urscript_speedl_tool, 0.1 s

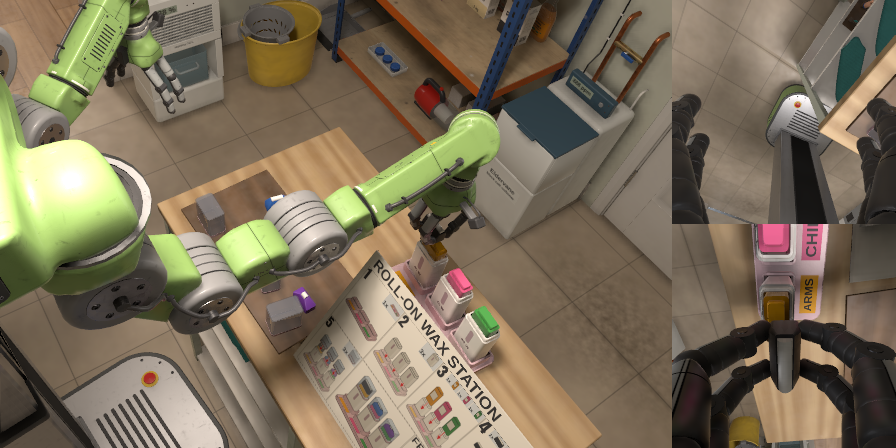R 282 944 657, -1 100 0, -88 -1 -48, 18, tips 19 -16 145, 18 18 146, -18 17 146, -18 -17 146. L -305 938 963, 0 100 0, 90 0 -43, 126, tips 18 74 147, 18 -74 147, -18 -74 147, -18 74 147. Base. Camera 1133, 8 82 57, 100 -10 0

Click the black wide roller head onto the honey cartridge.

speedl(in_tool([0.026, -0.015, 0.042, 0.02, -0.02, 0.01]), a=5) # right
rq_move(248) # right
set_thumb([0.000, 0.000, 0.000]) # right
set_index([0.000, 0.000, 0.000]) # right
set_middle([0.000, 0.000, 0.000]) # right
set_ring([0.000, 0.000, 0.000]) # right
speedl(in_tool([0.000, 0.000, 0.000, 0.00, 0.00, 0.00]), a=5) # left
rq_move(0) # left
set_thumb([0.000, 0.000, 0.000]) # left
set_index([0.000, 0.000, 0.000]) # left
set_middle([0.000, 0.000, 0.000]) # left
set_ring([0.000, 0.000, 0.000]) # left
set_base([0.000, 0.000, 0.00])
